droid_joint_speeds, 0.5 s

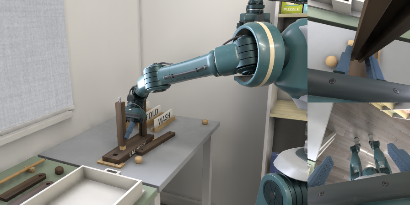R joints 121 12 -93 84 -60 97 -107, 416 2 457, 0 0 -100, 0 -100 0, 110. L joints 66 48 -86 50 59 -105 143, 423 551 112, -53 47 -71, 66 75 0, 27. Torso joints 484. Base. Camera -721 673 560, 94 -21 -26, -22 -98 -2

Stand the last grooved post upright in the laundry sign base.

[0.00, 0.00, 0.00, 0.00, 0.00, 0.00, 0.00, 0.00, 0.00, -0.04, -0.01, -0.09, -0.01, 0.01, -0.04, 1.00, 0.000, 0.000, 0.000, 0.000]
